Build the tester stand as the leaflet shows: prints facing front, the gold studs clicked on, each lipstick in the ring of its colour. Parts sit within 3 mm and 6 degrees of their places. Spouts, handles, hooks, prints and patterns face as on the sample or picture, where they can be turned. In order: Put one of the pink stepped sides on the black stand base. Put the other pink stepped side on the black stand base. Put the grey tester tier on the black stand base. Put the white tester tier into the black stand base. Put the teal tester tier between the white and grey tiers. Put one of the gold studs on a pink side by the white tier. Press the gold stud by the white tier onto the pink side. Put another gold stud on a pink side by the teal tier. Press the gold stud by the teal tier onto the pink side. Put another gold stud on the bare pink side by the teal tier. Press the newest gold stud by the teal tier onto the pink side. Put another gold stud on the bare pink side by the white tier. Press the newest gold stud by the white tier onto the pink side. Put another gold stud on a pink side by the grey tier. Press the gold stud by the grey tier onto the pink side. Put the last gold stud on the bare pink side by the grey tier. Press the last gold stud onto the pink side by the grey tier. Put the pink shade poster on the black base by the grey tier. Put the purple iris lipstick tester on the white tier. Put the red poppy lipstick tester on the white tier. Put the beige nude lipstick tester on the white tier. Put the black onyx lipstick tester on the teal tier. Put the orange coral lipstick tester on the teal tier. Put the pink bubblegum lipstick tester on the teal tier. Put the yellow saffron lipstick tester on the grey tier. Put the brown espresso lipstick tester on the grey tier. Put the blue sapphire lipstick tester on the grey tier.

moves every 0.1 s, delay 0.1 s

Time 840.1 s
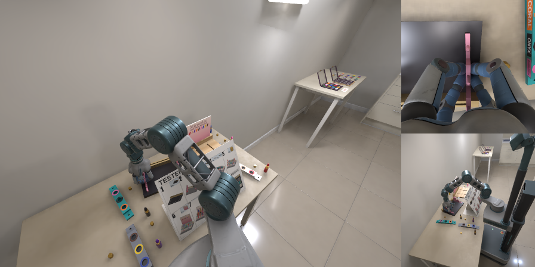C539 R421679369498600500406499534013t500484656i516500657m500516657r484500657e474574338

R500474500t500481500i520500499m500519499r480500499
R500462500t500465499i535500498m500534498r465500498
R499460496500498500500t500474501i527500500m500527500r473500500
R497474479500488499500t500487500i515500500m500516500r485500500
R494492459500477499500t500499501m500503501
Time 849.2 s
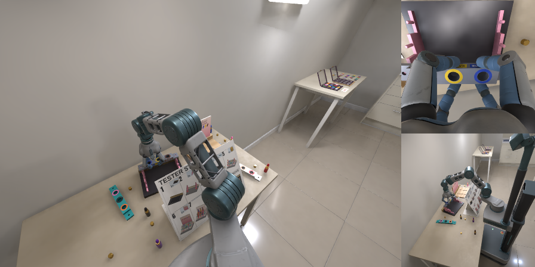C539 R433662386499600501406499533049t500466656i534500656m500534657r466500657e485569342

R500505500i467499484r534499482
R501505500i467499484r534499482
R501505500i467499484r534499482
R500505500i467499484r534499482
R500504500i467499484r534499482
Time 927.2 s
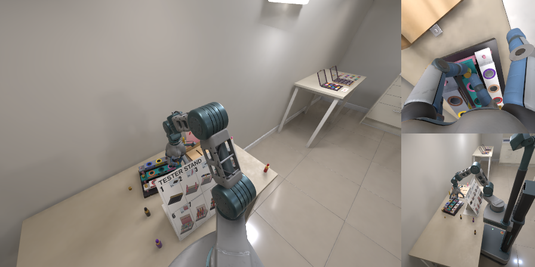C539 R466667389500600500436500423010t500486656i597500656m500514656r403500656e505563342

R501497502
R501497502
hold
hold
hold
R500503500
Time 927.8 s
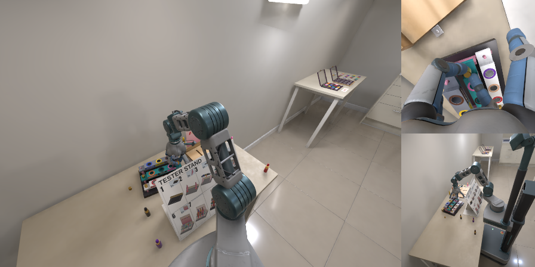C539 R467666389500600500436500423010t500485656i597500656m500514656r403500656e505563342

R500505500
R500505500
hold
hold
R500500500
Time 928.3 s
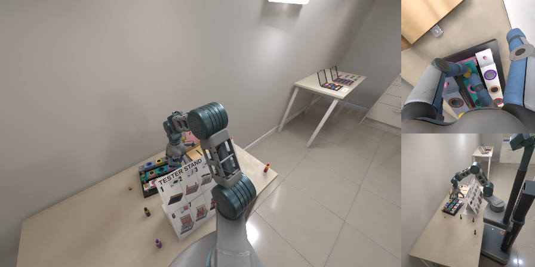C539 R466668389500600500436500423010t500485656i597500656m500514656r403500656e505563342

hold
Rt500505498m500491496
R500499500t500499500m500499500
Rt500498500m500502500
R500499500t500496500m500504500
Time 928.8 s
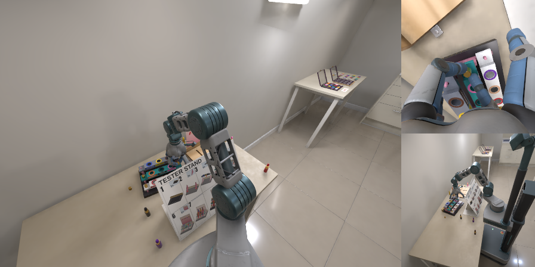C539 R467668389500600500436500423013t500483657i597500656m500515657r403500656e505563342

R500497500m500504500
R500492500i502500499m500504500r498500499
R500492500t500498500i506500497m500503500r494500497
R500495500t500498500i516500491m500503500r485500491
Ri518500489m500503501r483500490
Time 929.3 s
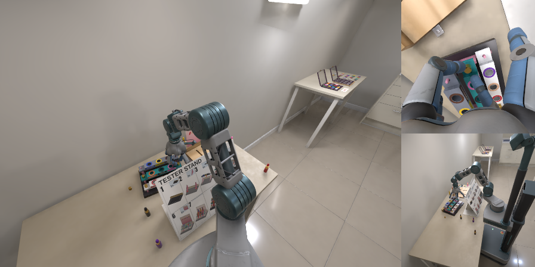C539 R467665389500600500436500423021t500479657i602500653m500520656r397500653e506562341

Rt500498501r484500489
Ri511500492r487500490
Rt500504501i510500492m500496501r490500491
R500501501t500505500r493500494
R499501501t500506500m500495500
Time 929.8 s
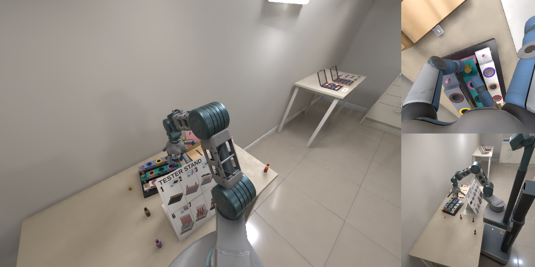C539 R467665389500600500436500423022t500480658i620500641m500520658r379500640e506562341

Rt500506500m500494500
Rt500505500m500494500
R500501500t500506500m500495500
Rt500506500m500494500
Rt500506500m500494500
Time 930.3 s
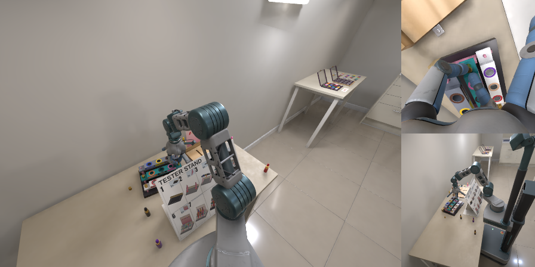C539 R466665390500600500436500423004t500489658i623500638m500512658r376500638e505563342

R500501500t500505500m500494500
R500503500t500503498m500496498
R500505500t500507496i498500502m500490494r503500503
R500508500t500512494i495500504m500483490r507500506
R501511499t500514493i493500506m500480488
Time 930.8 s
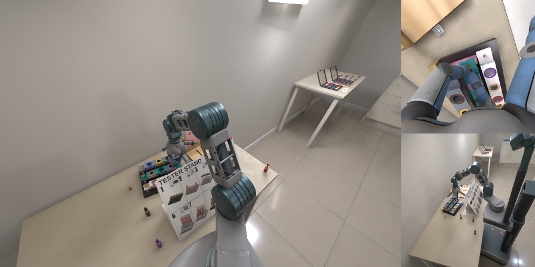C539 R466666390500600500436500423000t500493657i622500640m500509658r378500640e505563342

R501514499i493500505r507500506
R501517499i493500505r507500505
R501518499i493500505r507500505
Ri493500505r507500505
Ri493500505r507500505
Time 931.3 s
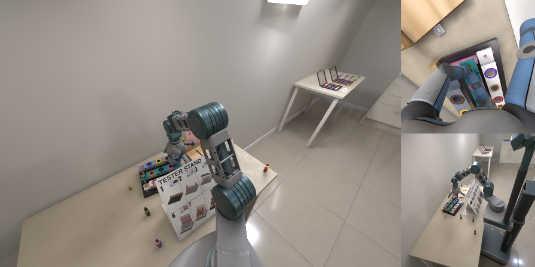C539 R466666391499600501436500423000t500494657i612500647m500509658r388500648e504563343

Ri493500504r507500505
Ri493500504r507500504
Ri493500504r503500502
hold
R501512499t500510494i499500501m500482490r498500499
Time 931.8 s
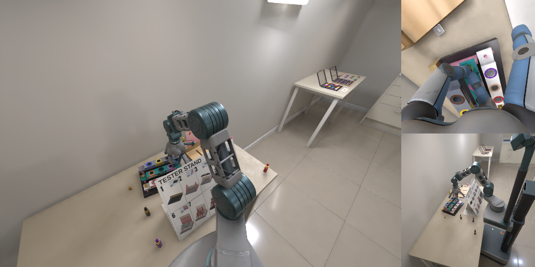C539 R466666391499600501436500423000t500494657i602500653m500509658r395500653e504563343

R501502499t500500497i510500494m500495495r491500494
R494490496t500488500i518500489m500509499r486500490
R484478492t500484500m500514500
R471473486i513500490m500515502r491500493
R461477482i508500493r493500494
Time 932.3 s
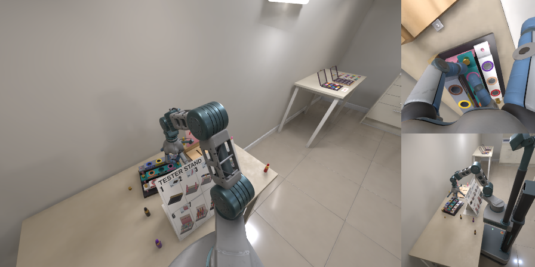C539 R460659387500600500436500423021t500479657i619500643m500519657r382500644e503561339

R455481480r494500495
R454483479500501500500i503500497m500501500
R454487478
R452493478
R451501478r499500499
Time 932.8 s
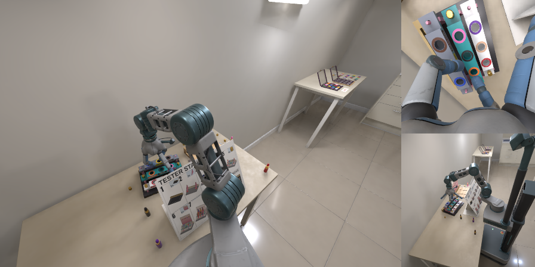C539 R436651376500600500435500424027t500477657i624500638m500523658r377500639e490562334

R452508478500501500500
R453514478
R454519479
R456523480
R458524481500501501500
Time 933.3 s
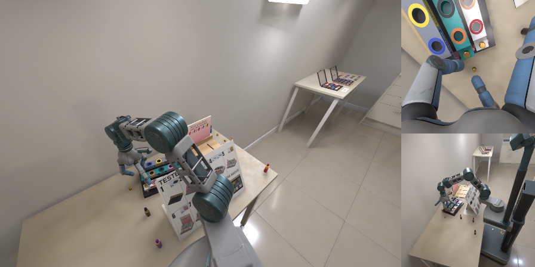C539 R414658366501600500434500425027t500477657i624500638m500523658r376500638e475567332

R466527484
R478531490
R490532495
R497529499
R499522499
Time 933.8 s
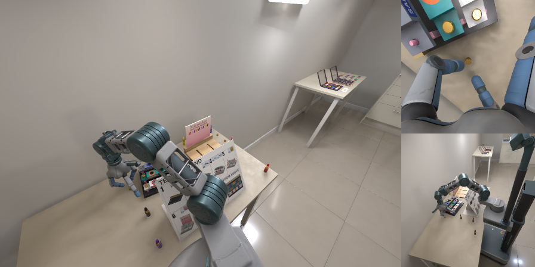C539 R401673360500600500433500425027t500477657i624500638m500523658r376500638e461575332

R500515500
R501508500
hold
hold
R500500500
hold
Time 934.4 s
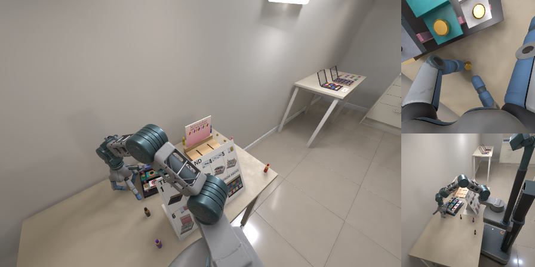C539 R401679359500600500434500425027t500477657i624500638m500523658r376500638e459578333

R500501500
R500508500500501500500
R500516501
R500518501
R500513500
R500506499500500500500
